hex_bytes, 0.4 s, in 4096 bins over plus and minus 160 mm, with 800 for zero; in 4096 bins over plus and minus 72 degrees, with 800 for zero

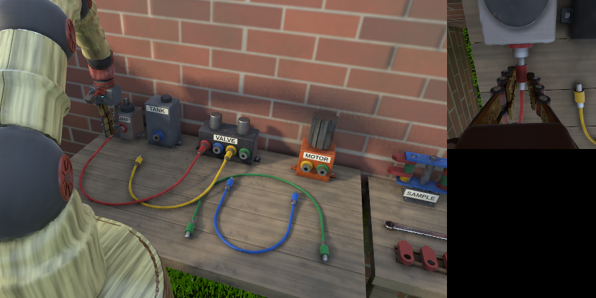R -373 625 1068, 1 100 4, 95 0 -30, 18. Base. Camera 693, 2 54 84, 100 -4 0

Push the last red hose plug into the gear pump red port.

99B8087EB7F285F800EED7FE800801
